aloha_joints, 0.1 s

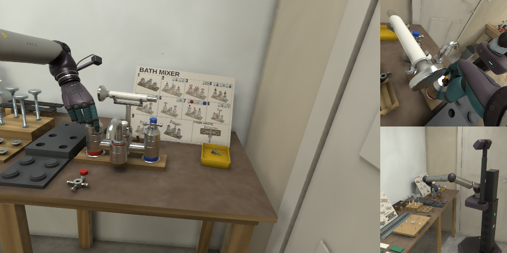R joints -51 65 -56 53 13 101 140, 586 163 119, 18 -19 -97, -60 -80 4, 28, tips 15 16 124, 16 74 125, 6 44 70, -10 40 63, -21 39 57. Torso joints 604. Base. Camera 35 -284 407, 90 23 -36, 29 -95 12
[-0.889, 1.140, -0.985, 0.928, 0.231, 1.760, 2.437, 0.29, 0.015, 0.016, 0.124, 0.016, 0.074, 0.125, 0.006, 0.044, 0.070, -0.010, 0.040, 0.063, -0.021, 0.039, 0.057, 0.604, 0.000, 0.000, 0.000]

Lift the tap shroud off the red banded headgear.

[-0.881, 1.099, -1.000, 0.892, 0.206, 1.819, 2.411, 0.13, 0.016, 0.033, 0.122, 0.017, 0.058, 0.122, 0.006, 0.044, 0.067, -0.010, 0.040, 0.060, -0.020, 0.040, 0.055, 0.604, 0.000, 0.000, 0.000]
